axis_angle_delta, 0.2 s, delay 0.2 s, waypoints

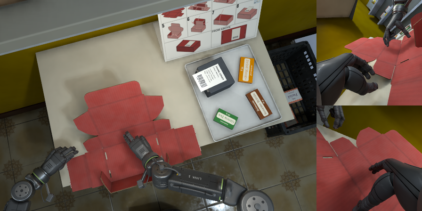R 614 -23 49, 30 15 -94, 84 44 33, 81, tips 12 -10 103, 20 89 104, 6 90 106, -8 34 55, -18 33 50. L 629 213 53, 34 -48 -81, -47 65 -59, 16, tips 13 -25 105, 20 -54 106, 5 -53 105, -8 -34 56, -18 -33 50. Base. Camera 538 -101 1052, 20 -4 -98, -21 -98 0

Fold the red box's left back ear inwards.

right position: -0.1 0.0 -0.8; rotation: 0.42 -0.17 -0.89 1.9; thumb: 0.0 0.0 0.1; index: 0.0 0.0 0.0; middle: 0.0 0.0 0.0; ring: 0.0 0.0 0.0; little: 0.0 0.0 -0.2
left position: 1.0 0.1 -0.6; rotation: -0.62 -0.43 0.66 2.1; gripper: 1.6; thumb: 0.0 0.1 0.0; middle: 0.0 0.0 0.0; ring: 0.0 -0.1 -0.1; little: 0.1 -0.1 -0.1
base: 0.0 0.0 0.0
